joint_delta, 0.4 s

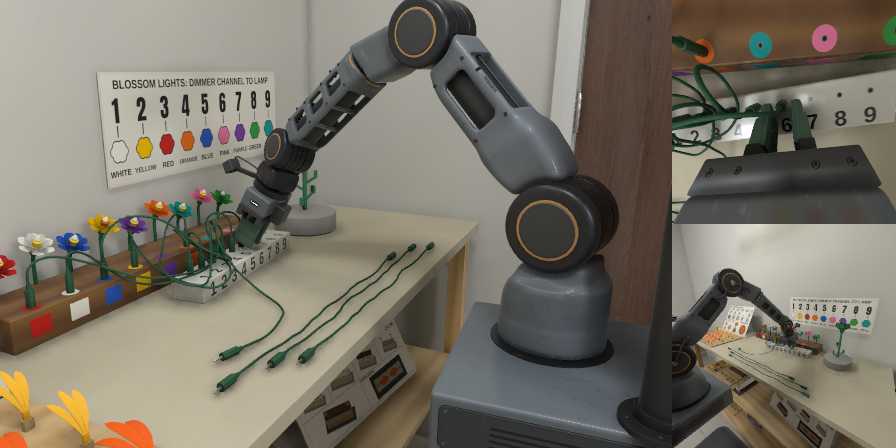R joints 17 34 96 22 25 -37, 613 -139 59, 47 2 -88, 3 -100 -1, 20. Torso joints 391. Base. Camera 51 790 366, 37 -89 -25, -92 -38 0

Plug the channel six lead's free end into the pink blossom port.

R501476510490513510500 B500500500
